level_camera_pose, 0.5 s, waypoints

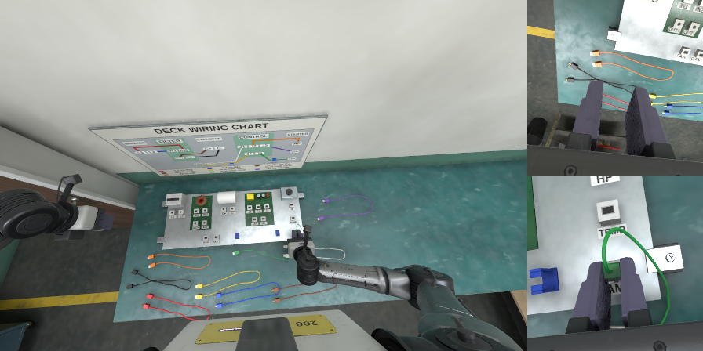R 139 791 35, -5 75 66, 100 0 7, 13. L -458 514 55, 0 100 0, 100 0 7, 24. Base. Head -4 69. Camera 851, 0 93 36, 100 0 0
R535698259495575566600500507013 L386628264500600500600500507024 B500500500 E500500

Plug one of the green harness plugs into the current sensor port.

R535700259495574567600500507000
